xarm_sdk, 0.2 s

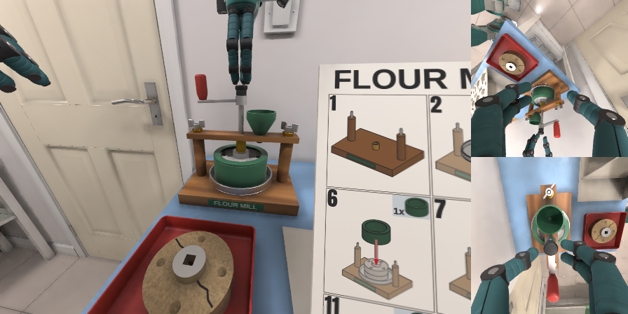R 540 -126 1086, -1 -1 -100, -92 39 0, 34, tips 0 -26 145, 12 25 146, -12 25 146. L 451 160 1082, 16 -40 -90, 93 37 0, 55, tips 0 36 146, 12 -36 147, -12 -36 146. Base. Head -14 24. Camera 198 -23 1065, 88 -23 -41, -25 -97 0
right.set_servo_cartesian([540.5, -125.6, 1086.3, 179.9, -0.7, -113.0])
right.set_gripper_position(228)
right.move_thumb(0.0, -25.9, 144.8)
right.move_index(11.5, 25.1, 146.4)
right.move_middle(-11.5, 25.0, 146.3)
left.set_servo_cartesian([451.4, 160.5, 1081.6, 179.8, 25.5, 111.6])
left.set_gripper_position(371)
left.move_thumb(0.0, 36.4, 145.6)
left.move_index(11.5, -35.8, 146.8)
left.move_middle(-11.5, -35.7, 146.5)
base.move(0.0, 0.0, 0.0)
head.move(-14.4, 24.1)

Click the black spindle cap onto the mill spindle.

right.set_servo_cartesian([532.4, -128.7, 1105.3, 179.9, -0.7, -113.0])
right.set_gripper_position(229)
right.move_thumb(0.0, -26.0, 144.8)
right.move_index(11.5, 25.3, 146.3)
right.move_middle(-11.5, 25.1, 146.3)
left.set_servo_cartesian([449.5, 165.1, 1082.6, 179.9, 25.4, 111.6])
left.set_gripper_position(370)
left.move_thumb(0.0, 36.6, 145.6)
left.move_index(11.5, -35.9, 146.8)
left.move_middle(-11.5, -36.0, 146.4)
base.move(-0.2, 0.1, 0.0)
